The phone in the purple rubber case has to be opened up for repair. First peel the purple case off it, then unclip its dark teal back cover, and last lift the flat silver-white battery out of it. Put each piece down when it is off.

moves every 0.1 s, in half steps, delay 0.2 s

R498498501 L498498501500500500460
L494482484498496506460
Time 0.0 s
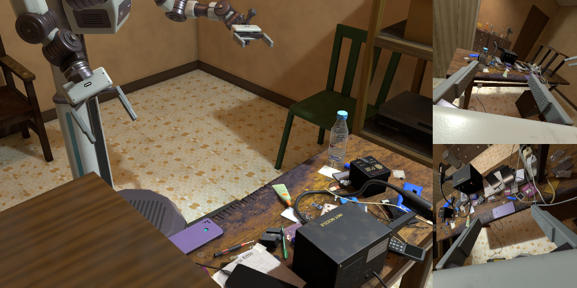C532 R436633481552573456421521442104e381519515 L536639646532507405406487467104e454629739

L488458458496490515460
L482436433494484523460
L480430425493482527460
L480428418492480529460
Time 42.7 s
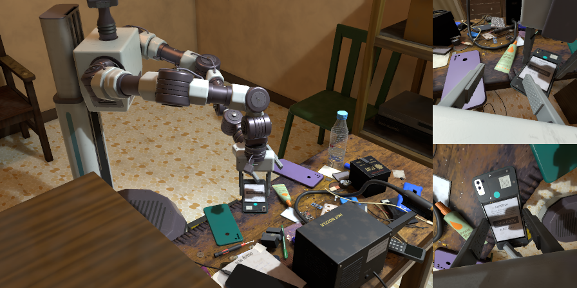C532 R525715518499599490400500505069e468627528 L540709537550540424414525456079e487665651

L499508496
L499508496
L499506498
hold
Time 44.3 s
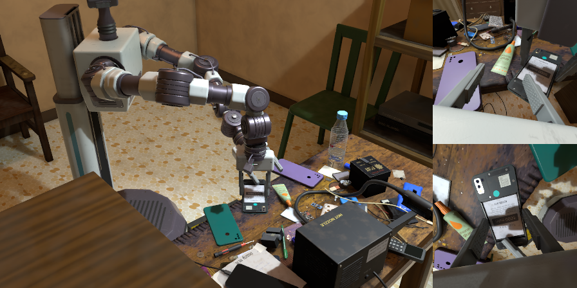C532 R525715519499599489400500506068e468627528 L539710534550542424413526457079e485665647

L498488493
L498482491
L498480491
L498482493
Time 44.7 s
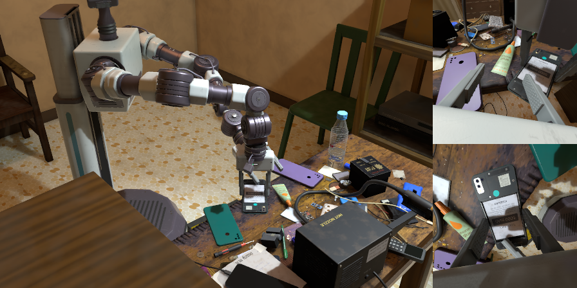C532 R525715519499599489400500506068e468627528 L539709534550542424413527458079e485664647

hold
L499494502
L499496502
hold
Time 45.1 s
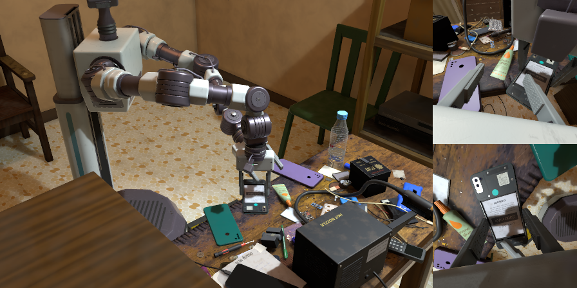C532 R525715519499599489400500506068e468627528 L539707532550541424414527457080e485663646

R495508503499498502490
R495508503499500502490
R495508503499500502490
R495506503501500502492
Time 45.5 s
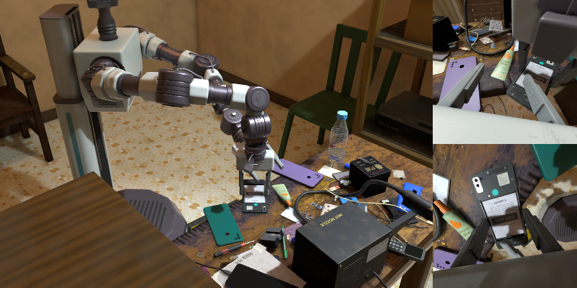C532 R525716519499599489400500505066e468627528 L539706532551541424414526457080e485663646

hold
L497498503
hold
hold
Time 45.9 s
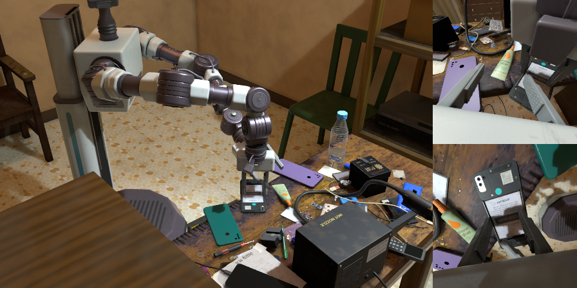C532 R525716520499599490400500505053e468627529 L539707532551541424414526457080e485663646

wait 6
R496492501498500499500 L494498509
R498482501498500499515 L492500516500498500500
R493472496498498499500 L493500521
R487470495498494499500 L491500520500498500500
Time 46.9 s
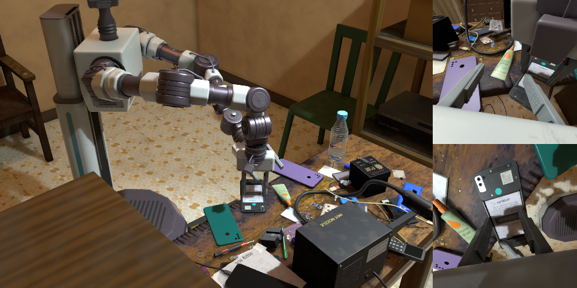C532 R525716519499599490400500505053e468627528 L539707533551541424414526457080e485663647

R487478495 L491500518500498500500
L492500516500498500500
L495500513
hold
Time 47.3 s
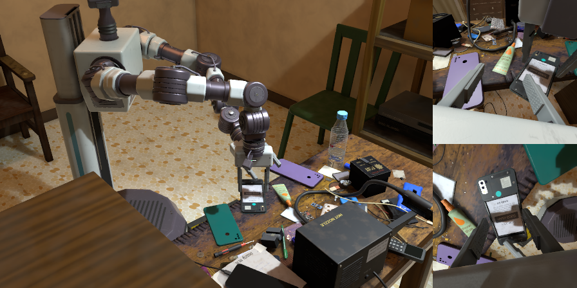C532 R524711518500599489400501503068e466624527 L538707536552541425414526455080e488663651

hold
hold
hold
L498498501
R498504501 L498498501498498499500
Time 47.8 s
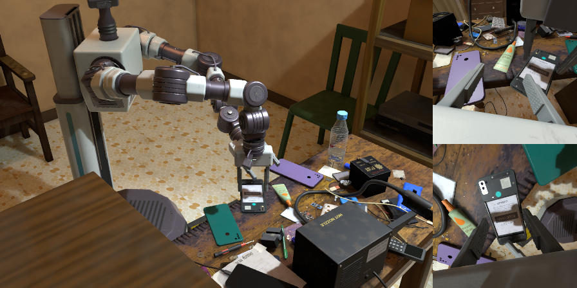C532 R524711518500599489400500503068e466624527 L537707537552541425415526455080e488663653

R496514501500498500500 L496498499
R496520501502498501500 L496498499498498499500
R495518503 L498496499
R495514503 L498498501
R495510503500500500500 L498500501
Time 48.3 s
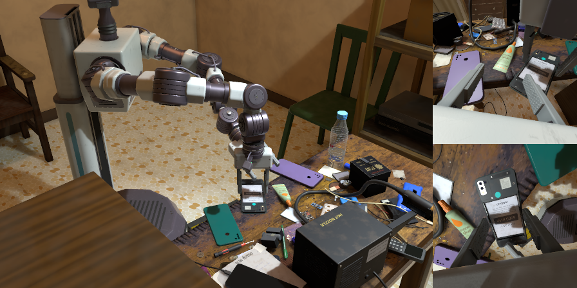C532 R524714518500599489400500502068e466625527 L537707537553540425415526454080e488663652

R493508502501500502500 L498504501
R493512502 L498508501
R491514502501500504500 L498510499
L500510500
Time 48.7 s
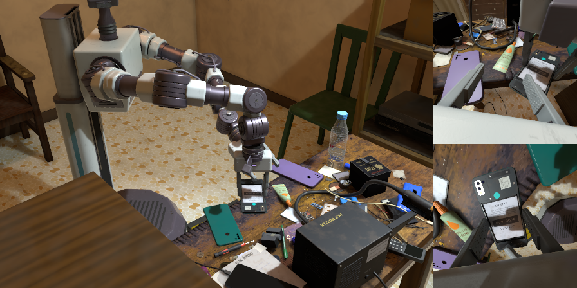C532 R524715518500599490400500502068e466626526 L537708537553540425415526454080e488664652

R491514502 L500508500
L500506500
L498506499
L499506498
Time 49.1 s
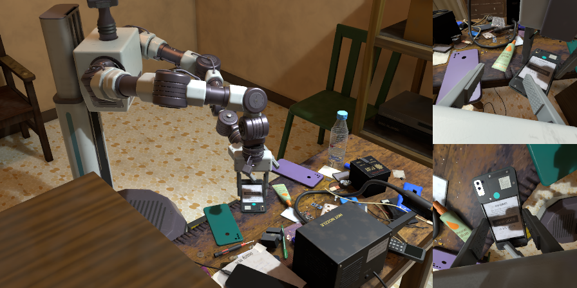C532 R524716518500600490400500502068e466627526 L537709537553540425415526453080e487665651

L499506498
L499506496
hold
L499506496
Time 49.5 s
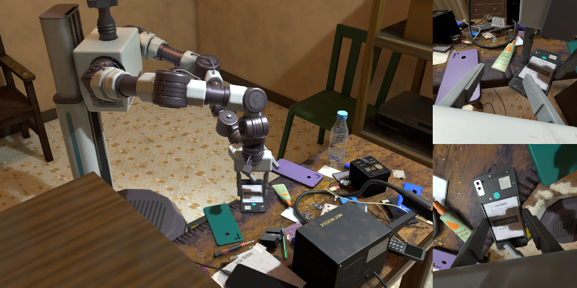C532 R523716518500600490400500502068e466627526 L537710536553540425415525453080e487665651

L500506494
hold
L500506494
L499504498
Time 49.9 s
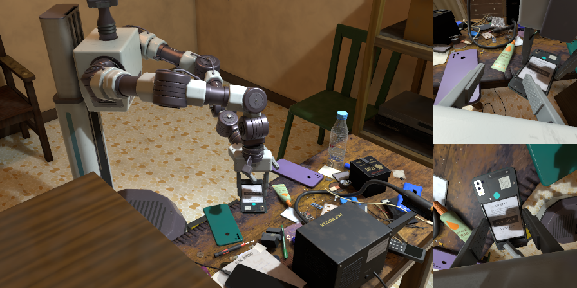C532 R523716518500600490400500502068e466627526 L537710536553540425415525454079e486665650

hold
hold
L499504498
L499504496
R493514504 L500502494
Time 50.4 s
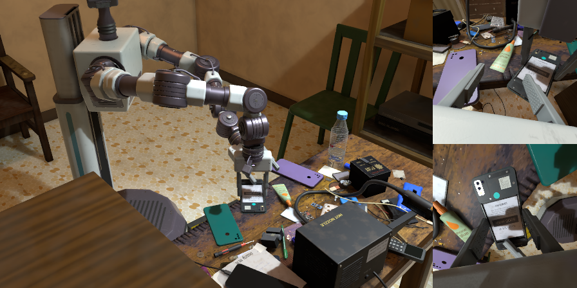C532 R523716518500600490400500502068e466627526 L537710535553540425415526454080e486666649

R492514506 L498502491
R492514508 L499500489
R493514511 L499498489
L499494489
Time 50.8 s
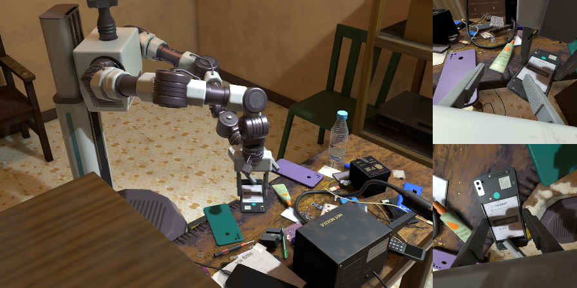C532 R523716518500599490400500502068e466627526 L537710535553540425415526454079e486665649

L498490491
L498486491
L499482489
L499480489
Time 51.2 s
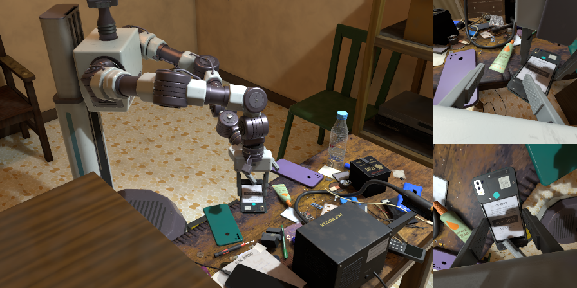C532 R523716518499599489400500503068e466627527 L537710534552542426415527455079e486665648

L499480489
L499486489
hold
hold
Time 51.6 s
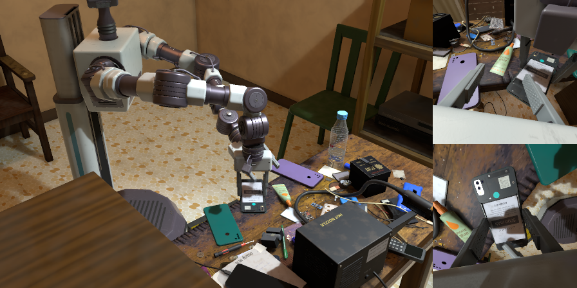C532 R523716518500599489400500503068e466627527 L537707534553541426415527455079e486663648

hold
R494514509503498503490
R494514509503498503490
R494514509503498505490
R492514508501498504489 L500498494
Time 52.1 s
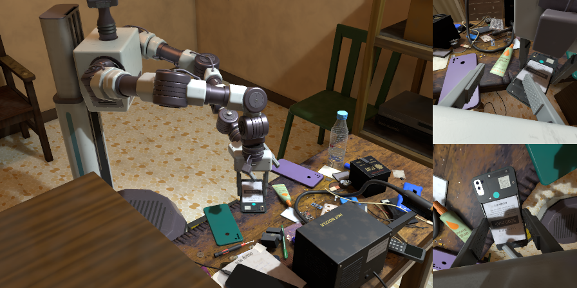C532 R523716518500599489400500503068e466627526 L537706534552541426415527455079e486663648

hold
R492512506
L499498504
hold
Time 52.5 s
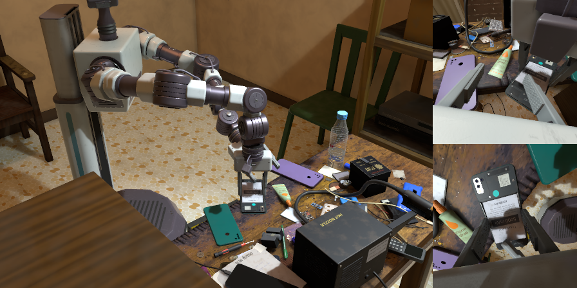C532 R523716519500599489400500502062e466627526 L537706532553541425415526454080e486663647

hold
R493508504 L487480534
R493504504 L473462563
R496500501501498502500 L462442583
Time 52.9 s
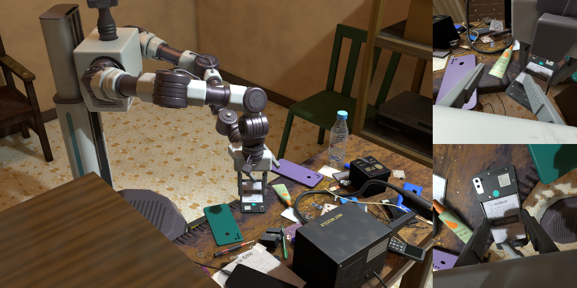C532 R523716519500599489400500502062e466627526 L537706533553540426415526454080e486663648

R499494498500500500500 L456438575
R500484494 L460444560
R499472496499500498500 L468456543
R498460501 L480476522
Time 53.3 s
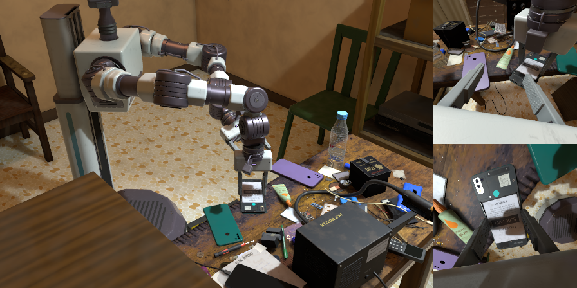C532 R524715519499599490400499502062e466627527 L530696548553540426415526453080e493658664

R497454503
R497466503
R498484501 L498498501
hold
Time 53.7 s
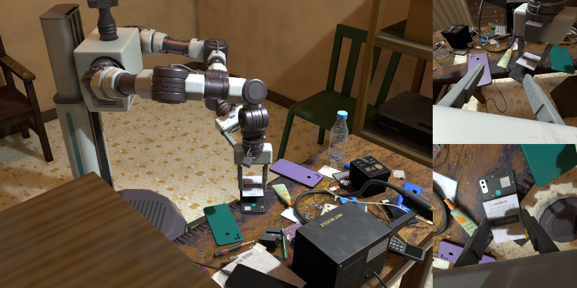C532 R524708518500599490400500502062e465623527 L527692552553540426415526453080e495655669

hold
hold
hold
R499496481496486499500
R501494455492470498500
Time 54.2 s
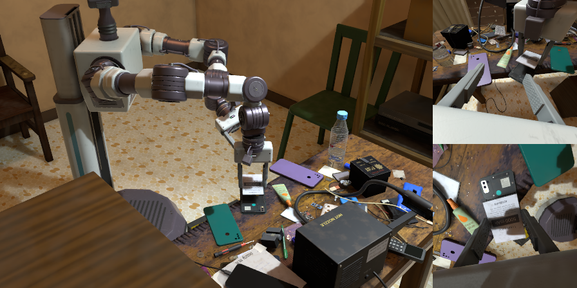C532 R524707518500599489400500502062e465622527 L526692551553540426415526454080e495655669

R502496420490460497500e493498494
R502502397490460497500
R501508383490460497500
R503516385490462497500e508544492
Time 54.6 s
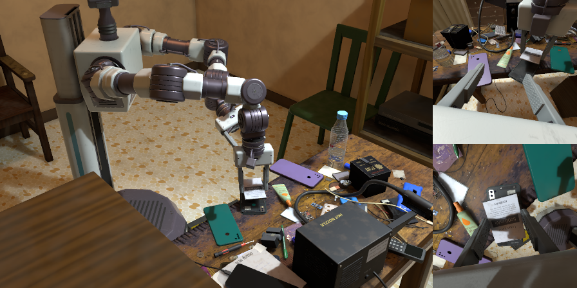C532 R524707510502599486401500485062e464622526 L526692552553540426415526454080e495655669

R502522403491466496500e511554490
R502528430493472496500e512554495
R498530460e507544496
R499526487496494499500e510532503
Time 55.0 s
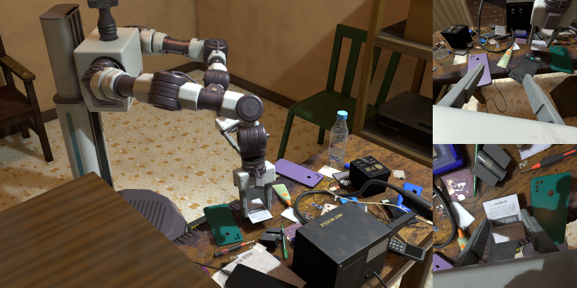C532 R525710488508598482408500461062e464627523 L526692551553540426415526454080e495655669

R498518501e511528505
R497512505
R495506503
R495502503500500500510
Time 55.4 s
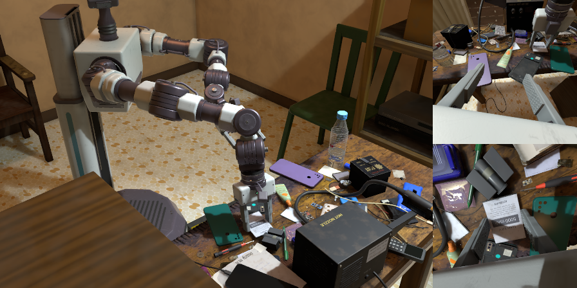C532 R526716483510598480411500454062e464633522 L526692551553540426415526454080e495655669

R495498503500500500509
hold
hold
hold
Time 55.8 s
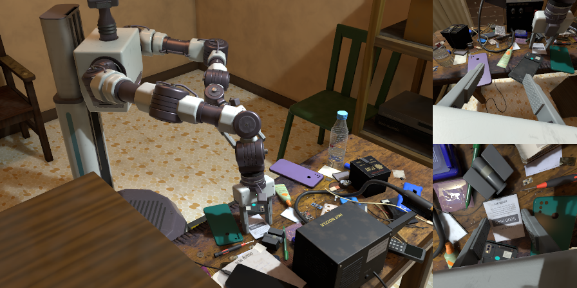C532 R525717482510598480411500454067e464635522 L526692551553540425415526454080e495655669

hold
hold
hold
R499488504
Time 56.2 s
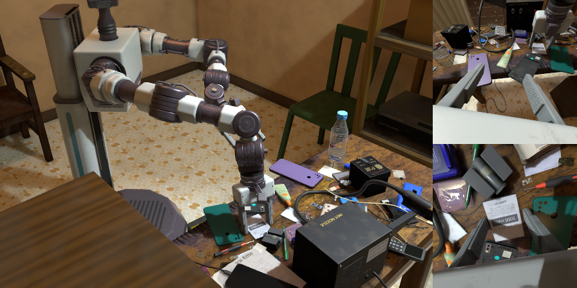C532 R525717482510598481411500454070e464634522 L526692551553540425415526454080e495655669

R499474504
R497462505
R494458509500502500525
R494462530500514500500
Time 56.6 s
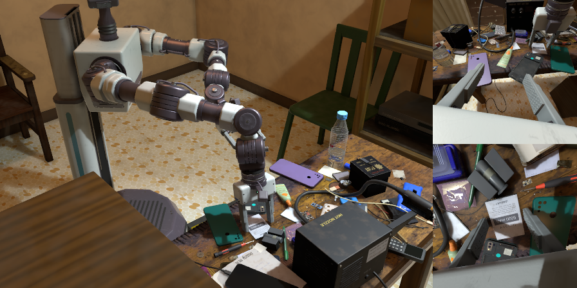C532 R526714482510598481411500454071e464634523 L527692551553540426415526454080e495655669

R494470554498528499500
R494482585498536499500
R491494605498536499500e502478509
R491504615498534499500e511470521
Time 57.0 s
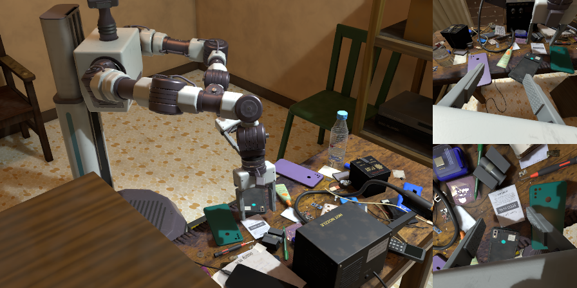C532 R525707489508597479406500465089e464629523 L526692551553540425415526454080e495655669

R491508615498534499500e523472533
R493510599500536500500e530488537
R493512575500536500500e532498537
R493510542500524500500e524502527
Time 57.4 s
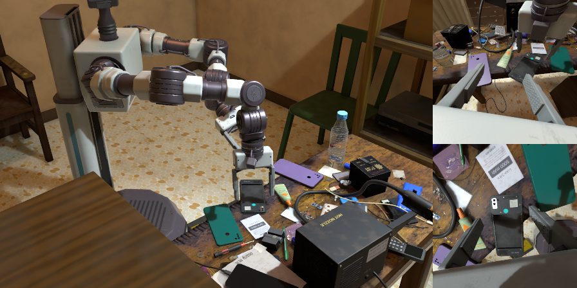C532 R524708511503597476401500488096e464623525 L526692552553540425415526454080e495655669

hold
R497496503
R497496503502500501500
hold
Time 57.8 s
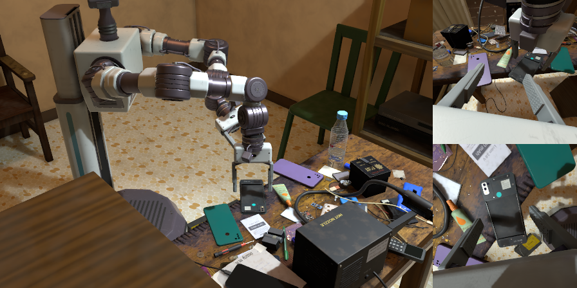C532 R524710518500597475400500502096e467622529 L526692551553540425415526454080e495655669

hold
hold
R499512496500500500494
R498526491
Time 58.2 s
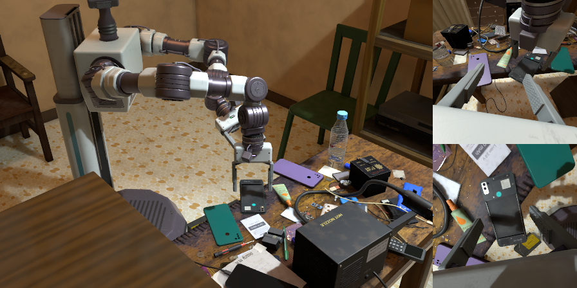C532 R524710518499597476400500502096e467622529 L526692552553540426415526454080e495655669

R498532491
R499524498498500499500
R498512499
hold
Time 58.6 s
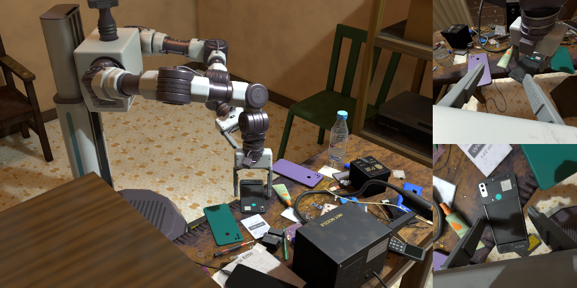C532 R524715516499597476400500502090e468625529 L527692551553540426415526454080e495655669

hold
hold
R497500503499500502473
hold
hold
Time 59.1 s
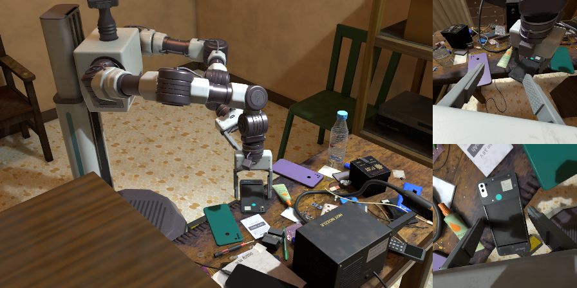C532 R524716516500597475400501502090e468626529 L526692552553540426415526454080e495655669

R496498501
hold
hold
hold
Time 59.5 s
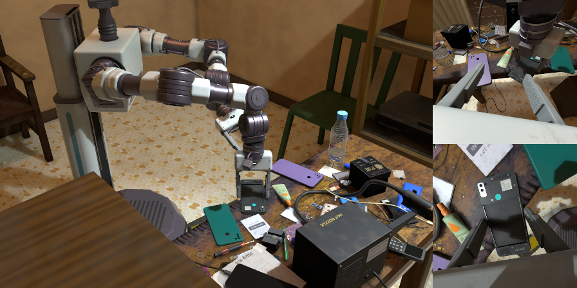C532 R524716516499597475400500502077e468626529 L526692551553540425415526454080e495655669

hold
hold
hold
R497486503
R498474501500498500500
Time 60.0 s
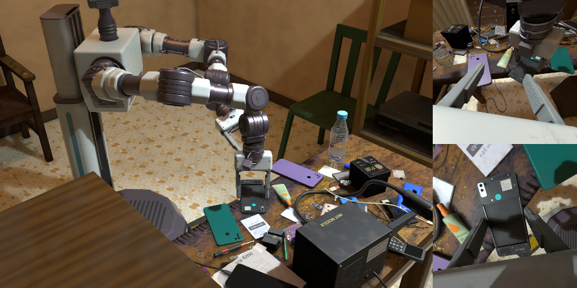C532 R524716516499597475400500502076e468626529 L526692551553540426415526454080e495655669

R494470498500486500500
R490474491500474500500
R483482485500466500500
R482486483500464500500
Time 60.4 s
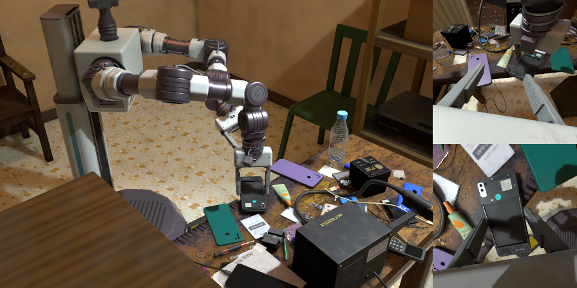C532 R523712516500597475400500496076e467624529 L527692552553540425415526454080e495655669

R478488482500462500500
R476488479500460500500
R471490476500460500500
R470490474500460500500e454496463
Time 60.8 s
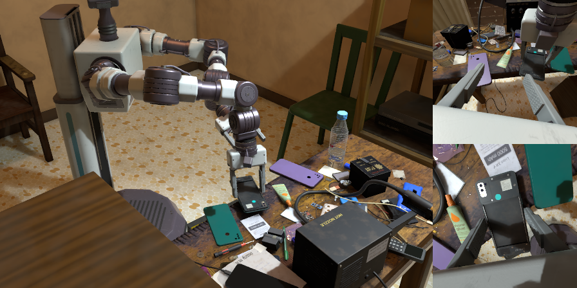C532 R520710512506597476404499471076e460622522 L526692551553540425415526454080e495655669

R466492471500462500500e451494465
R465490468500462500500
R461492467500462500500
R461492467500460500500
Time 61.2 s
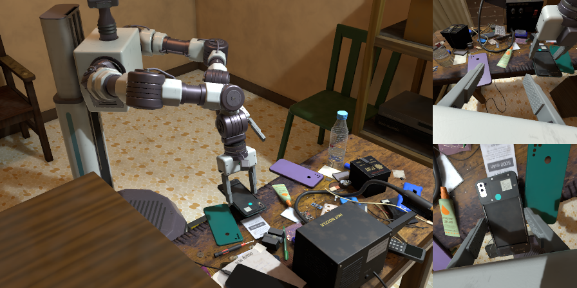C532 R514709506513597479416499446076e450620514 L526692551553540425415526454080e495655669

R460494465500460500500e440524462
R458494462500462500500e439530464
R456496462500462500500e440528468
R456496462500460500500
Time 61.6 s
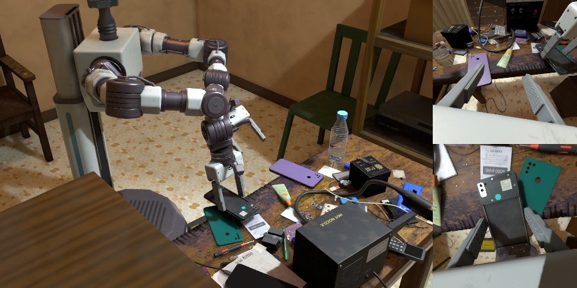C532 R507708499518597483433500426076e438622506 L526692551553540425415526454080e495655669

R456496464500460500500
R456496464500462500500e448532478
R456496464500462500500e451532481
R454498461500460500500
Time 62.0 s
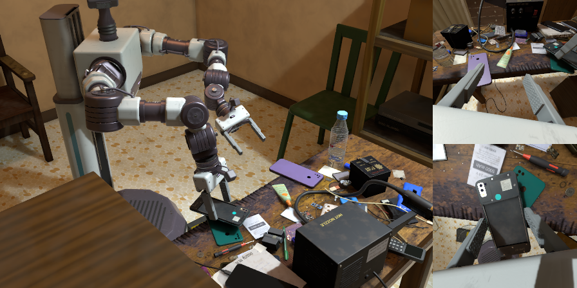C532 R499708491522597489456500410076e425627500 L526692551553540425415526454080e495655669

R456498464500460500500
R456500464498460499500
R459500467498462499500
R460500469500462500500
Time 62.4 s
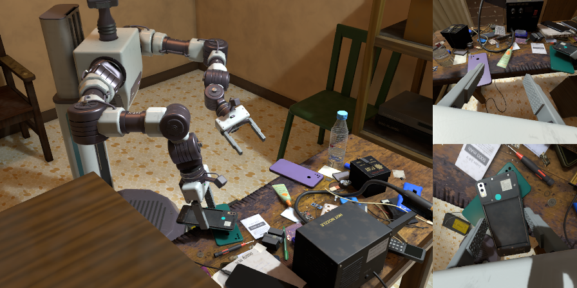C532 R490708484524597496481500402076e415634497 L526692551553540425415526454080e495655670

R462500472500460500500
R464502472498460499500
R467502475498460499500
R469502477499460502500
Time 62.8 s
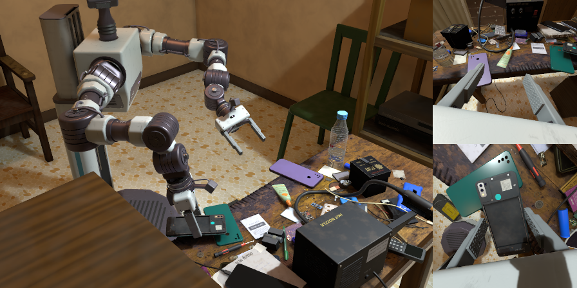C532 R483709477524597502508500400076e410638496 L526692551553540425415526454080e495655670

R470504480499460502500
R473504483498462499500
R475508485498468499500
R477512486500474500500
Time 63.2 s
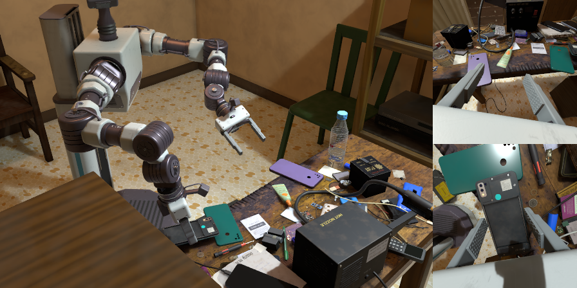C532 R477710472522597509535500406076e410638496 L526692551553540425415526454080e495655670

R486518492
R494520498500494500500
R497518503
R497512503
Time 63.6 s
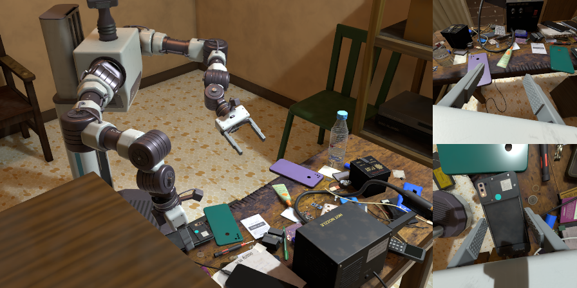C532 R474713469521597512549500413076e411638496 L526692551553540426415526454080e495655670

R497506503
R497502503500500500511
hold
hold
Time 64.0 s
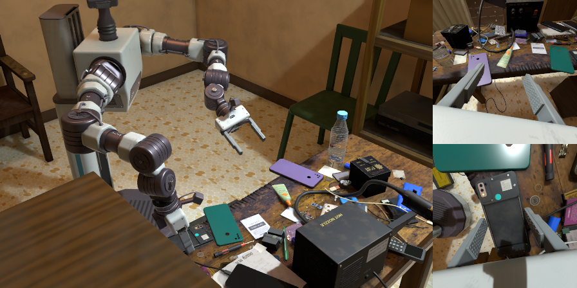C532 R474716470521597511549500413076e410639495 L526692552553540425415526454080e495655670

hold
hold
hold
R498500501500500500477
hold
